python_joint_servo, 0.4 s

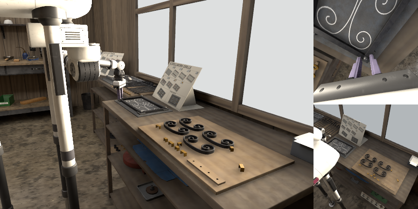R joints -98 93 101 86 86 79 58, 564 474 33, 1 0 -100, -70 -71 -1, 24. Torso joints 625. Base. Camera 34 -1001 434, 47 84 -28, 87 -49 1
arm.servo_j([-1.714, 1.626, 1.756, 1.498, 1.495, 1.378, 1.004])
arm.gripper.move(0.024)
torso.move(0.625)
base.move(0.000, 0.000, 0.000)

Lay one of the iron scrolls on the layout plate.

arm.servo_j([-1.715, 1.632, 1.751, 1.500, 1.490, 1.384, 1.004])
